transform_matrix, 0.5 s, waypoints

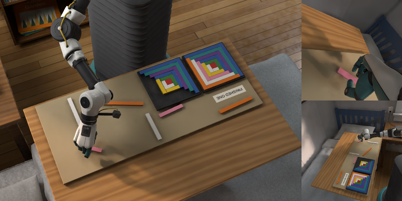R 371 -706 23, 0 0 -100, 43 -90 0, 13, tips 18 28 107, 17 67 108, 6 43 74, -10 41 66, -22 39 59. Base. Camera 936 -1134 1563, -29 42 -86, 78 63 4
matrix: 0.901 0.435 -0.004 0.371 0.435 -0.901 0.002 -0.706 -0.003 -0.003 -1.000 0.023; gripper: 0.013; thumb: 0.018 0.028 0.107; index: 0.017 0.067 0.108; middle: 0.006 0.043 0.074; ring: -0.010 0.041 0.066; little: -0.022 0.039 0.059
base: 0.000 0.000 0.000

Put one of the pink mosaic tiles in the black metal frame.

matrix: 0.899 0.437 0.000 0.372 0.437 -0.899 0.004 -0.705 0.002 -0.003 -1.000 0.015; gripper: 0.007; thumb: 0.018 0.032 0.107; index: 0.018 0.062 0.108; middle: 0.006 0.044 0.074; ring: -0.010 0.040 0.065; little: -0.021 0.039 0.059
base: 0.000 0.000 0.001
